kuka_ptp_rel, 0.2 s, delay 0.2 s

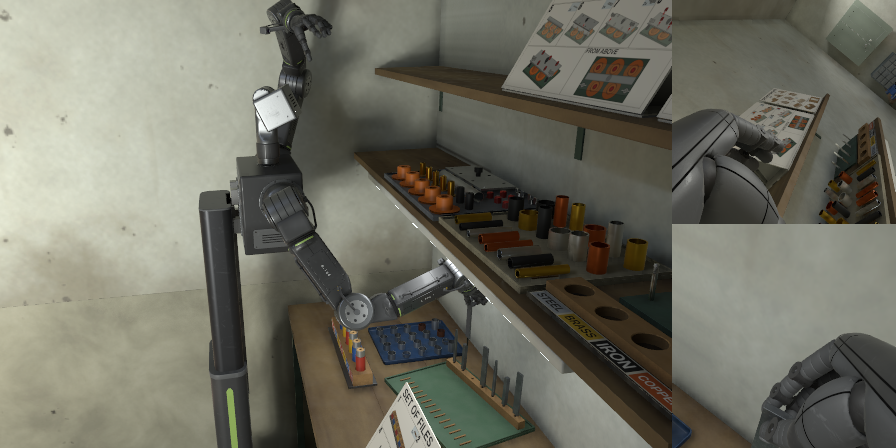R joints 25 23 -7 86 51 -68 2, 593 -210 1077, -1 44 -90, 98 18 7, 0, tips 13 33 105, 20 47 105, 4 45 105, -8 36 47, -18 35 43. L joints 157 21 -63 81 124 -65 25, 182 -84 1789, 30 -53 -80, -18 79 -59, 81, tips 13 10 103, 18 -89 104, 3 -90 105, -11 -90 102, -24 -88 86. Torso joints 939. Base. Camera -72 -1580 1816, 19 93 -32, 98 -20 -2

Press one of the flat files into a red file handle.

R: PTP_REL {A1 -7.16, A2 -3.83, A3 -1.05, A4 6.98, A5 -4.72, A6 5.57, A7 2.85}
R: GRIP(0.0)
L: PTP_REL {A1 -0.09, A2 0.01, A3 -0.02, A4 0.01, A5 -0.02, A6 0.03, A7 -0.05}
